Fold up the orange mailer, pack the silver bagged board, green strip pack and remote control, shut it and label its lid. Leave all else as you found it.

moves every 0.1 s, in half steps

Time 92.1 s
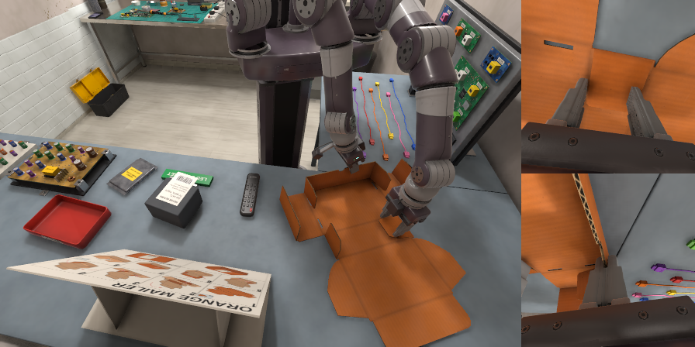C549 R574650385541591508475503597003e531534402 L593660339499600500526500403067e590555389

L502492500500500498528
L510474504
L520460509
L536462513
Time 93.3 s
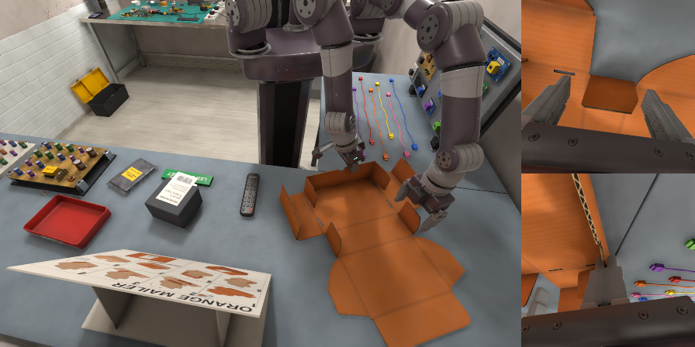C549 R574650386541591509474502597003e531534403 L605652342500600500526500403094e597545391

L492510508
L491506516
L491496522
L491484526
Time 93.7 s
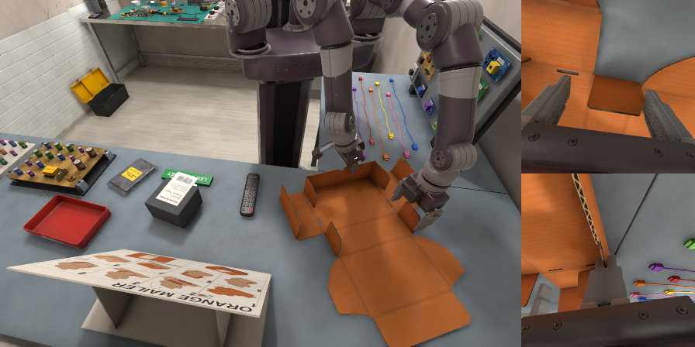C549 R573650386541591510474501596003e531534402 L604653345500600500527499404094e596544391

L491476530
L491472536
L491472540
L493482530
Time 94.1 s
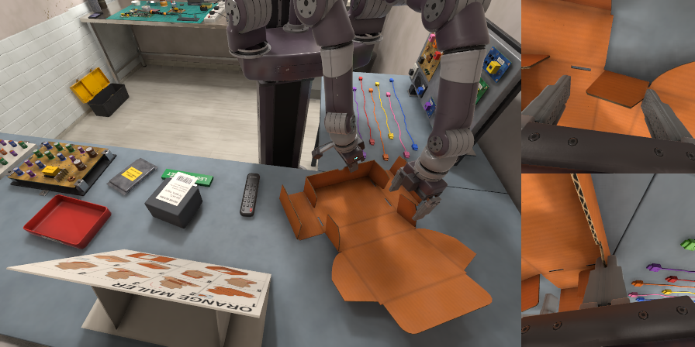C549 R573650387541591511473501596003e531534402 L602647350500600498527498404094e596534393

L495494518
hold
hold
R500506500500502500500 L493492526
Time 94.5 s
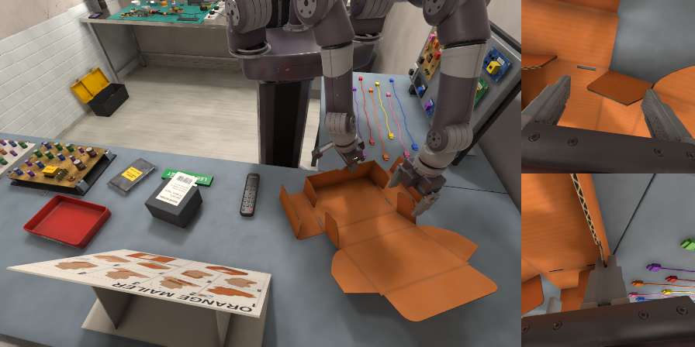C549 R573650387541591511473500596003e531534402 L602646351500600499527499404094e595533393

L487482544
L486484556506498502500
L486490556510498502500
L488498556510500502500
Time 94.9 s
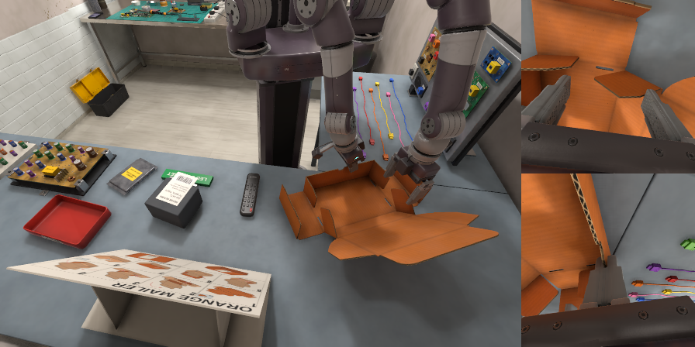C549 R573650387541591511473500596003e531534402 L600642360500600500527500404094e595526395

L488506552510500502500
L491514546
L493520540
L495518526
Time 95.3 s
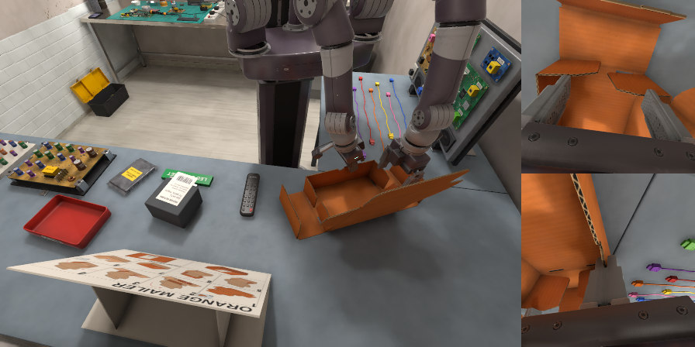C549 R573650387541591511473501596003e531534402 L598643368500600501527501404094e594523397

L498514514
hold
hold
L504512506502506500476
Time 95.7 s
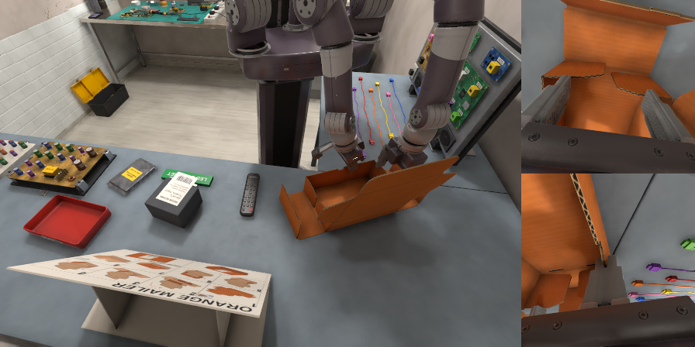C549 R573650387541591511473501596003e531534402 L597643370500600502527502404094e594523397

L508512506498512500500
L506510506498510500500
L502510504
L500514504
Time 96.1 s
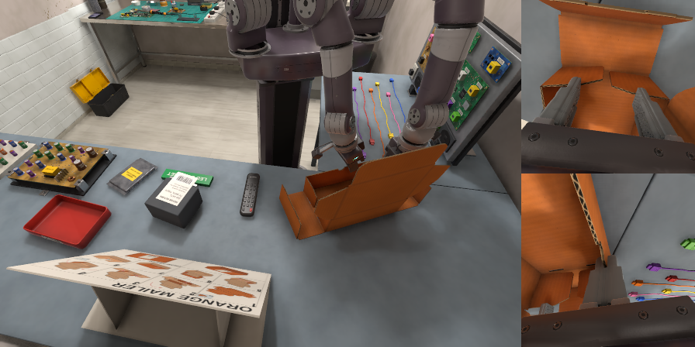C549 R573650387541590511473500596003e531534402 L598645370500600499521499402069e594523397

L500516502
L500518502
L500520502
hold
hold
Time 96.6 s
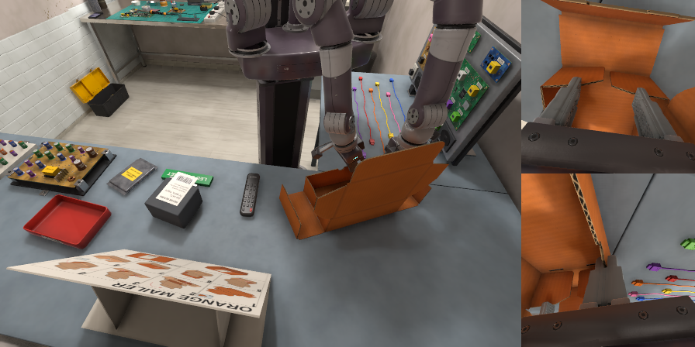C549 R573650387542590511473501596003e531534402 L598645371501600499521498402069e594524397

R500506500500502502540
R500506500500502502540
R500506500500502502538
hold
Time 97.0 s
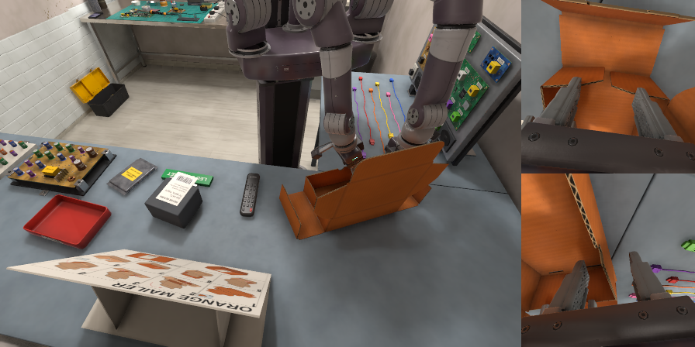C549 R573651387541591510474501597055e531535402 L598645371501600499521499402069e594524397

hold
hold
R498490496
R490476494
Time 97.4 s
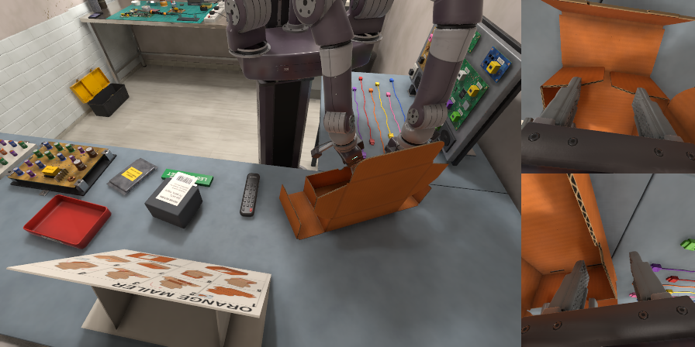C549 R573649387541591510474501597055e531534402 L598645371501600499521499402069e594524397

R474464489502502502500
R450460484504504506500
R427464470514524514500
R406476451527558527500
